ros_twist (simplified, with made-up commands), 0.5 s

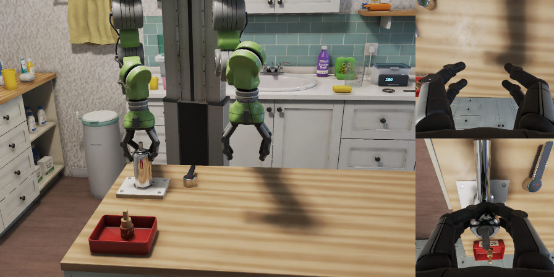R 469 22 115, 7 5 -100, -21 98 4, 0, tips 19 -3 139, 18 5 142, -18 31 146, -18 -32 146. L 535 369 189, -1 0 -100, -20 98 0, 70, tips 19 43 147, 18 -43 147, -18 -43 147, -18 43 146. Base. Camera 1562 591 633, -89 -29 -36, -30 95 -2

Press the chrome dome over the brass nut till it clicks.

right_twist: {linear: {x: 0.000, y: 0.000, z: 0.000}, angular: {x: 0.00, y: 0.00, z: 0.00}}
right_gripper: {position: 0.049}
right_thumb: {thumb_x: -0.001, thumb_y: -0.049, thumb_z: 0.013}
right_index: {index_x: 0.000, index_y: 0.072, index_z: 0.022}
right_middle: {middle_x: 0.000, middle_y: 0.060, middle_z: 0.022}
right_ring: {ring_x: 0.000, ring_y: -0.062, ring_z: 0.024}
left_twist: {linear: {x: 0.000, y: 0.000, z: 0.000}, angular: {x: 0.00, y: 0.00, z: 0.00}}
left_gripper: {position: 0.070}
left_thumb: {thumb_x: 0.000, thumb_y: 0.000, thumb_z: 0.000}
left_index: {index_x: 0.000, index_y: 0.000, index_z: 0.000}
left_middle: {middle_x: 0.000, middle_y: 0.000, middle_z: 0.000}
left_ring: {ring_x: 0.000, ring_y: 0.000, ring_z: 0.000}
cmd_vel: {linear: {x: 0.000, y: 0.000}, angular: {z: 0.000}}
